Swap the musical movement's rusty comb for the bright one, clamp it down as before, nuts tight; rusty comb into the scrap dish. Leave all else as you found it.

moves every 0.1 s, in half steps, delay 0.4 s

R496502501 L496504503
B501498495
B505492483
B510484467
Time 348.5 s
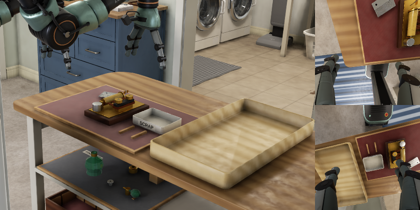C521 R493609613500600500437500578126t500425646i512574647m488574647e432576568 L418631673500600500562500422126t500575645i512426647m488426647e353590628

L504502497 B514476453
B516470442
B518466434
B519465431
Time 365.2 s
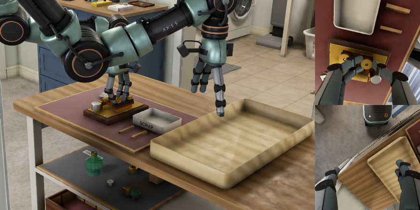C521 R531609536500600500474500597126t500425646i512574647m488574647e456578516 L470653645499600501466500406017t500517645i512483646m488484647e391591624

L503502504500388500500
L501502504502388498500
L501502504502390498500
L499502504500390500500
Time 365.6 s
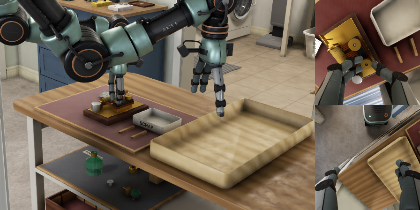C521 R531609536500600500474499597126t500425646i512574647m488574647e456578516 L471653645499600500547500412016t500517645i512482646m488484647e391591624

L499502506500396500500
L499502504500436498500
hold
L496502503500496500500
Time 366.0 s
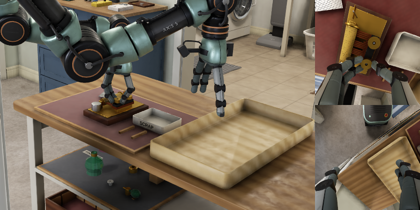C521 R531609536500600500474499597126t500425646i512574647m488574647e456578516 L471653645499600500594501466016t500516645i512482646m488484647e392591624

hold
hold
Lt500491497i500508498m500507498
L496500503500508498500t500497499i500503499m500503499
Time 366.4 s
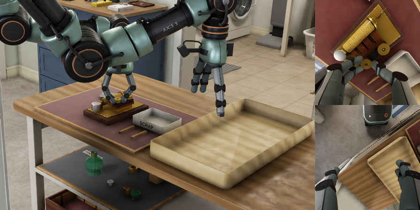C521 R531609536500600500474499597126t500425646i512574647m488574647e456578516 L471653645500600500600500504016t500516645i512482646m488484647e392591624

L496500503500546498500t500501500i500499500m500499500
L496502503500588500500t500502500i500498500m500498500
L496502501500608500500t500503500i500497500m500497500
L496502501500610500500t500503500i500497500m500497500
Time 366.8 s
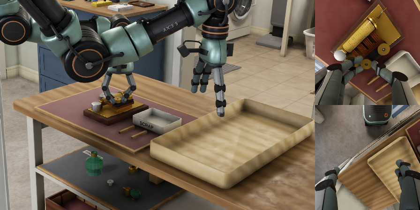C521 R531609536500600500474499597126t500425646i512574647m488574647e456578516 L471653645499600500600501503017t500517645i512482646m488484647e392591624

L496502501500610500500m500497500
L494502501500610500500i500501500
L494502501500612500500
L494502501498610500500t500501500i500501500
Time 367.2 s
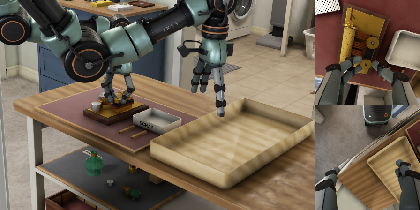C521 R531609536500600500474499597126t500425646i512574647m488574647e456578516 L471653645500600500575501434024t500520646i512478647m488480647e392591624

L494500503498610500500t500502500
L495500505500612500500
L494502503500610500500
L494502503500612500500i500499500
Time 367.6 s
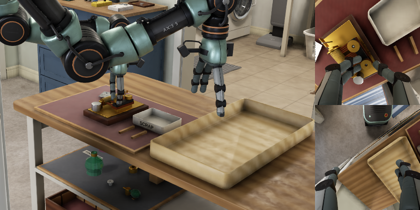C521 R531609536500600500474499597126t500425646i512574647m488574647e456578516 L471653645499600500503500400026t500521646i512479647m488478647e391591624

L494502503498612500500
L495502505498608500500
L495502505500608500500
L497502505500610500500
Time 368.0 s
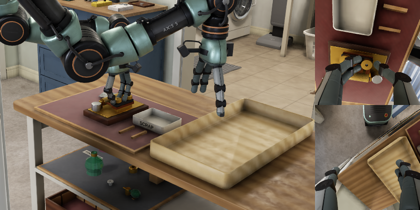C521 R531609536500600500474499597126t500425646i512574647m488574647e456578516 L471653645499600501435500424027t500523646i512479647m488478647e391591624

L497502505500612500500
L497502505500610500500
L497502505498610500500
L497502505498612500500
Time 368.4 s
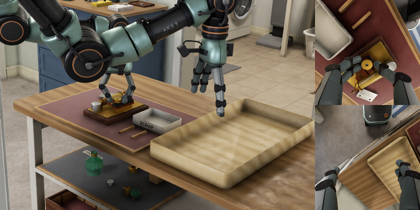C521 R531609536500600500474499597126t500425646i512574647m488574647e456578516 L470653645499600500400499497028t500523646i512478647m488478647e391591624

L498502502500612500500
L498502502500612500500
L498502502500608500500
L498502502500608500500
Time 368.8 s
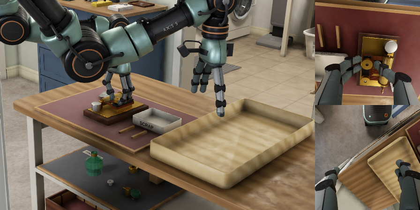C521 R531609536500600500474499597126t500425646i512574647m488574647e456578516 L471653646499600500438500579028t500523646i512478647m488478647e391591625

L498502502498612500500
L498500502498610500500
L498502502500612500500
L498502500500604498500
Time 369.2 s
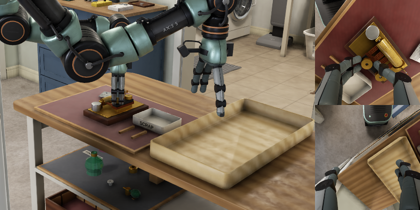C521 R531609536500600500474499597126t500425646i512574647m488574647e456578516 L471653646499600501507499600028t500523646i512478647m488478647e391591625

L496502501500566498500
L494502501500522500500
hold
hold
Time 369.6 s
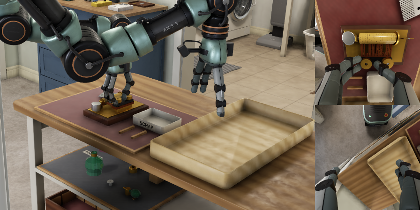C521 R531609536500600500474499597126t500425646i512574647m488574647e456578516 L472653645500600500583500555028t500523646i512478647m488478647e392591625

Lt500495500i500504500m500505500
L494504503i500505500m500506500
Lt500495500i500505500m500506500
L496502503500498500500t500495500i500505500m500506499
L496502503t500497499i500502499m500503499
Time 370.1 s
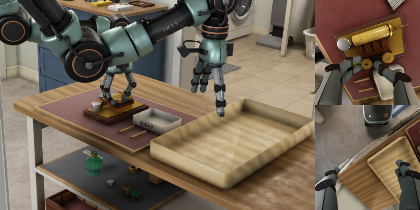C521 R531609536500600500474499597126t500425646i512574647m488574647e456578516 L471653645500600500588500547028t500523646i512478647m488478647e392591624

L496502503500492500500t500493497i500505498m500506498
L494502503500452500500t500488495i500509496m500509496
L494502503500412498500t500487495i500510497m500511496
L494502503500394498500t500487495i500510497
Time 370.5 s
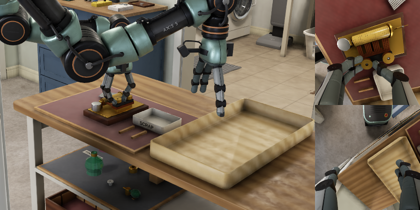C521 R531609536500600500474499597126t500425646i512574647m488574647e456578516 L471653645499600500588500547019t500519646i512482647m488483647e392591624

L494500503500390500500
L494500503500390500500
L492502502500388500500
L492502502500388500500
